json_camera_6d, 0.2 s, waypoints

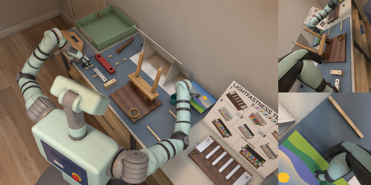R 305 46 1382, 63 -6 77, -47 77 44, 26, tips 13 20 104, 18 59 106, 4 59 105. L -320 -152 1250, -1 54 84, -99 -12 6, 81, tips 12 9 104, 18 -88 105, 4 -88 105. Base. Camera 1192, 1 -58 -81
{"right": {"position": [0.305, 0.046, 1.382], "rotation": [0.621, 0.636, -0.458, -0.465, 0.770, 0.437], "gripper": 0.026, "thumb": [0.013, 0.020, 0.104], "index": [0.018, 0.059, 0.106], "middle": [0.004, 0.059, 0.105]}, "left": {"position": [-0.320, -0.152, 1.250], "rotation": [-0.130, 0.835, -0.534, -0.991, -0.116, 0.058], "gripper": 0.081, "thumb": [0.012, 0.009, 0.104], "index": [0.018, -0.088, 0.105], "middle": [0.004, -0.088, 0.105]}, "base": [0.000, 0.000, 0.000]}

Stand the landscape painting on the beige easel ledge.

{"right": {"position": [0.305, 0.040, 1.373], "rotation": [0.621, 0.637, -0.456, -0.302, 0.732, 0.611], "gripper": 0.026, "thumb": [0.013, 0.020, 0.105], "index": [0.018, 0.058, 0.105], "middle": [0.004, 0.059, 0.105]}, "left": {"position": [-0.321, -0.152, 1.250], "rotation": [-0.144, 0.834, -0.533, -0.989, -0.131, 0.062], "gripper": 0.081, "thumb": [0.013, 0.008, 0.104], "index": [0.018, -0.088, 0.105], "middle": [0.004, -0.088, 0.105]}, "base": [0.000, 0.000, 0.000]}
